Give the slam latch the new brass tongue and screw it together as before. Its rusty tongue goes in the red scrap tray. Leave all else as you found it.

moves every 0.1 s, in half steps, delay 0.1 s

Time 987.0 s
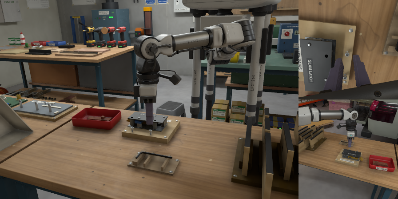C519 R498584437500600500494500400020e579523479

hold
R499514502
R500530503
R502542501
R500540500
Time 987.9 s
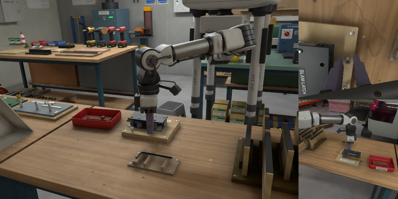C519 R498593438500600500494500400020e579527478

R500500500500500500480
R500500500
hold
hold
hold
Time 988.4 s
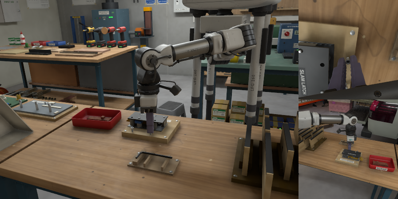C519 R498593438500600500494500400009e579527478

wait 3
R500490500
R500478500
R503452508500502500500
R507434519500506500500
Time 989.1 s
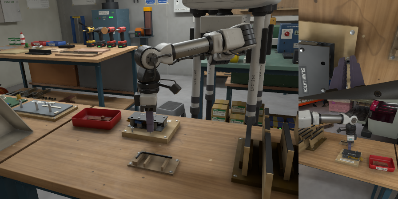C519 R498591438500600500494500400008e579526478

R514436533501514498500
R517456544501518498500
R516486540501516498500
R511506530500510500500
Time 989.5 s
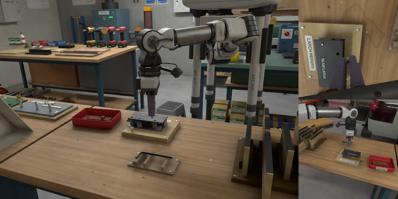C519 R501579445500600500484500401008e584518481

R507520514
R502522504500502500500
R500516500
hold
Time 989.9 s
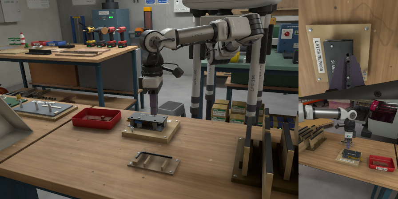C519 R502582447500600500481500402008e586519480

hold
hold
R500502500
R500506500
R502508501
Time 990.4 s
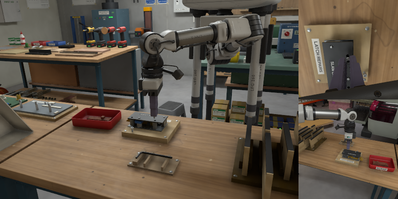C519 R502583447500600500481500402008e586520480

R500508500
R500508500
R500510500
R500510500
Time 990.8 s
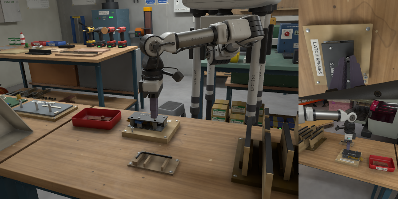C519 R502585447500600500481500402008e586520480

R500510500
R500508500
R500500500
hold
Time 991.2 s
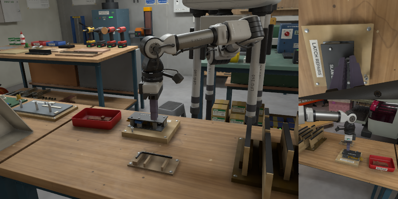C519 R502586448500600500481500402007e586521480

hold
hold
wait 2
R500502500500550500500
R500502500501600498500
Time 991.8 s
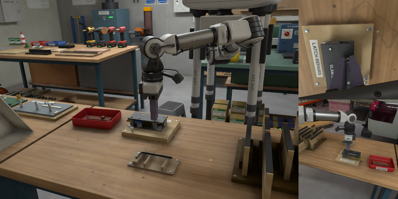C519 R502586448500600500471500404007e586521480

R500502500501628498500
R501502498501630498500
R500502497502630501500
R500502497502630501500
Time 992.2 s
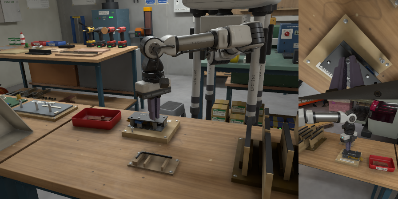C519 R502586448500600500408500462007e587526478

R498502499500630500500
R498502499500630500500
R497502497500630500500
R497502497500630500500
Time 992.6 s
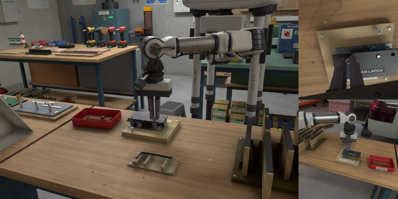C519 R502586448501600500412500548007e587531477

R497502497500630500500
R497502497502630501500
R496502499502632501500
R496502499502632501500
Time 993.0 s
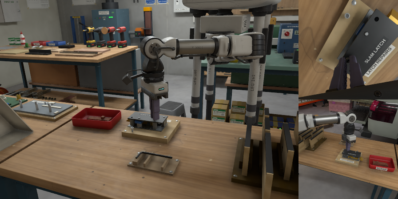C519 R502586448501600500482500598007e587534476

R496502499502630501500
R497502500502630501500
R497502500502630501500
R496502502502632501500
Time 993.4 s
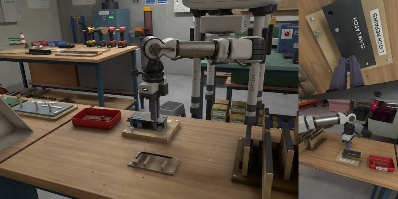C519 R502586447501600500566500575007e587537475

R496502502502632501500
R496504502502630501500
R497504503502630501500
R497502503502630501500
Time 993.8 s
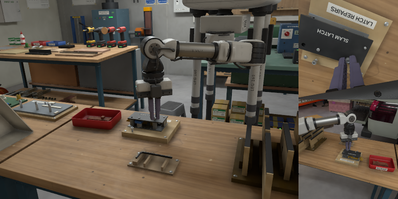C519 R502586447500600500600500496007e587539475

R497504503501632498500
R499504502501624498510
R499504502501582498508
R500502503502534501500
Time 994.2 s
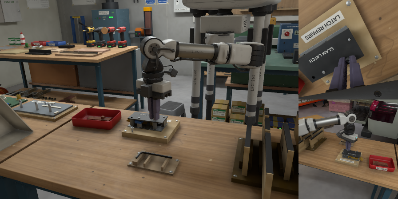C519 R502586447500600500568500426007e587541474

hold
R500502500500492500500
R500500500500450500500e496502499
R498500499500404500500
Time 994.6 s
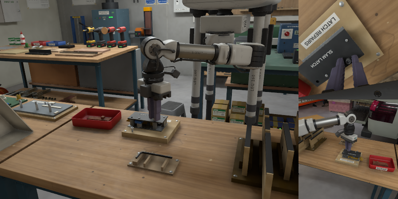C519 R502586448500600500568500427015e587541474

R500500500500376500500
R500500500500370500500
R500500500500368500500
R500500500500368500500
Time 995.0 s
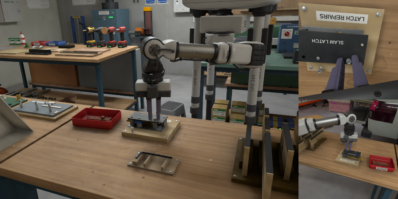C519 R502586448500600500600500502015e587540475

R500500500500370500500
R500500500500370500500
R500500500500370500500
R500500500500370500500
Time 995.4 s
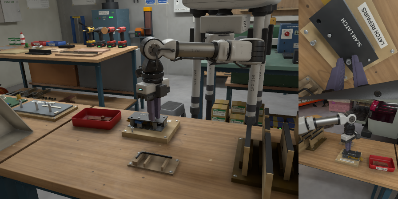C519 R502587447500600500561500579015e587538475

R500500500499370502500
R500500500499370502500
R500500500500370500500
R500500500500370500500e499490502
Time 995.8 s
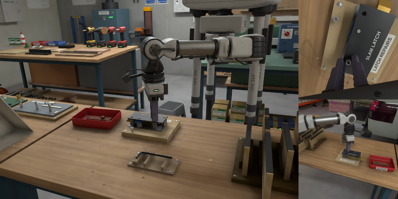C519 R502587448500600500477500597015e588535476

R498502499500368500500
R500502500500368500500
R500500500500370500500
R500498500500370500500
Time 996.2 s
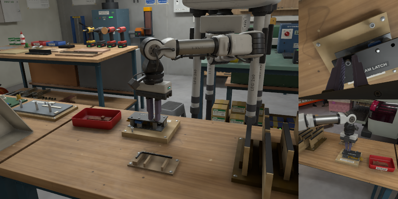C519 R502587447500600500405500532015e587531476

R500500500500370500500
R500500500500370500500
R500500500500370500500
R498500499500370500500
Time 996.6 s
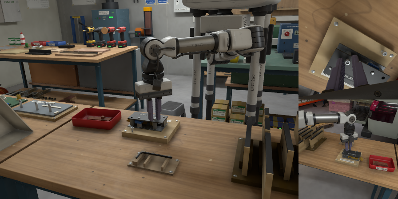C519 R502587447500600501416500446015e587527478

R500500500498370499500
R500500500500378500491
R500498500500418500500
hold
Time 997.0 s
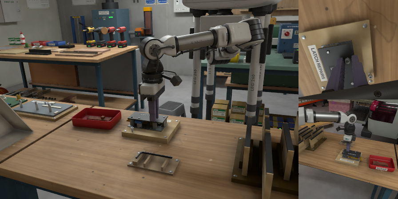C519 R502587447500600500474500403015e586523479

hold
R498500499
R498500499499500502497
hold
hold
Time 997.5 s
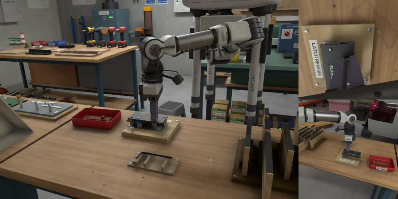C519 R502587448500600500482500402008e586522479

R498500499500552500500
R498500499500602500500
R498500499500630500500
R500500497500632500500
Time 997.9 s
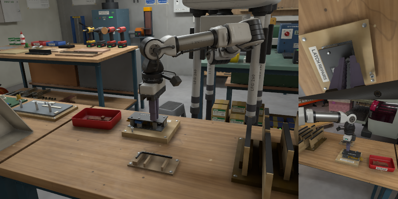C519 R502587448500600501443501418008e587525478

R500500497500632500500
R498500496499632502500
R497500497499632502500
R497500497500634500500
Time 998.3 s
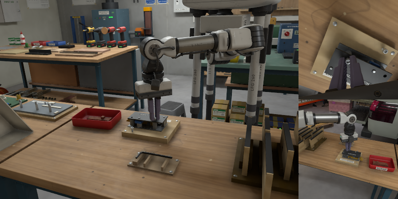C519 R502587448500600500402501482008e587528477

R497500497500634500500
R497500497502634501500
R495500496500632503500
R495500496500632503500
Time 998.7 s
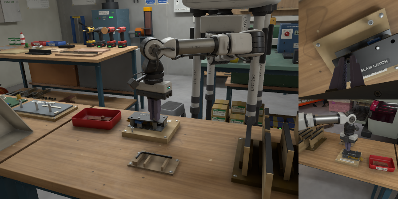C519 R502587448501600501432500574008e587533476

R494500498500632503500
R496500499500634503500e500526494
R496500499500634503500
R496500499502634501500
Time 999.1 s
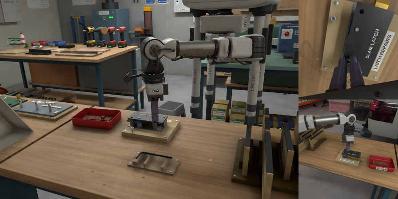C519 R502587448501600500503500600008e588536475

R496500499500634500500
R494500500502634501500
R494500500502632501500
R496500502502632501500
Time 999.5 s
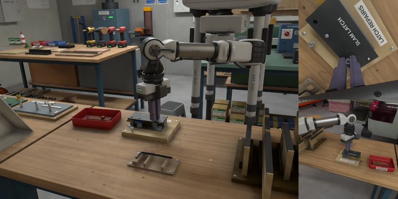C519 R502587447501600500587499550008e587539475

R496500502502634501500
R496500502502634501500
R497500500502634501500
R497500500502624501507
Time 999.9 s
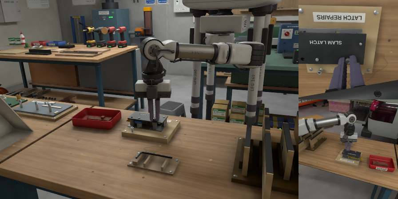C519 R502587447501600500597499474008e587541475

R499500502502584501500
hold
hold
R500500500500494500500
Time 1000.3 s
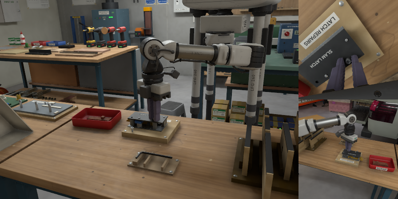C519 R502587447500600500566500425015e587542474

R500500500500452500500
R500500500500404500500
R500500500500376500500
R500500500500370500500
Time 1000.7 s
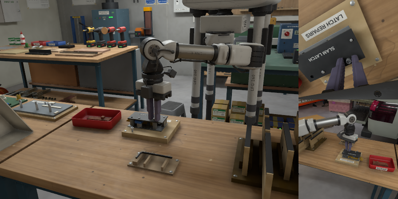C519 R502587448500600501591500458015e587541475

R500500500500370500500e500498500
R500500500500370500500
R500500500500370500500
R500500500498368499500
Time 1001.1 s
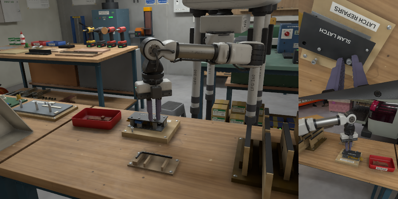C519 R502587448500600501594500534015e587540475

R500500500498368499500
R500500500500370500500
R500500500499370502500
R500500500499370502500
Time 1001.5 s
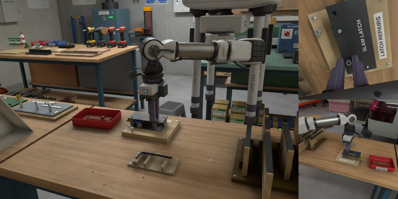C519 R502587447500600500531500595015e587537475

R500500500500370500500
R500500500500370500500
R500498500500370500500
R500500500500370500500
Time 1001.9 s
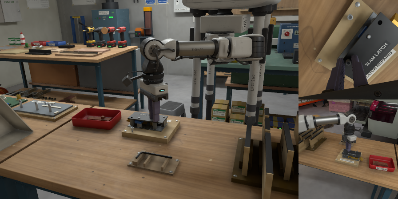C519 R502587448500600500437500577015e587533476

R498500499500368500500
R500500500500368500500
R500500500500370500500
R500500500500370500500
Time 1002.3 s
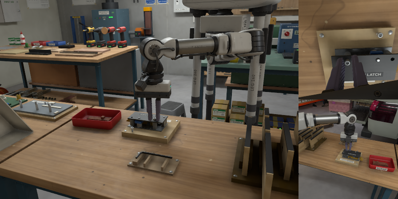C519 R502587447500600500400500510015e587530477

R500500500498370499500
R500500500500370500500
R500500500500370500500
R500500500500378500491
